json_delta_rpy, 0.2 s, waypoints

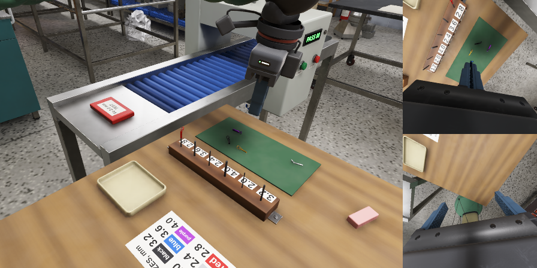R 621 -167 214, 0 0 -100, 0 -100 0, 110. L 976 149 114, -9 4 -100, 34 94 1, 3. Camera 899 -298 365, -4 81 -58, 100 8 4

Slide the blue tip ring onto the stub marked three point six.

{"right": {"position": {"x": 0.1, "y": 0.1, "z": -0.1}, "rotation": {"roll": 0.0, "pitch": -0.1, "yaw": 0.0}}, "left": {"position": {"x": -23.5, "y": -16.9, "z": -3.8}, "rotation": {"roll": 5.3, "pitch": 14.6, "yaw": -22.4}, "grip": 0.00}}
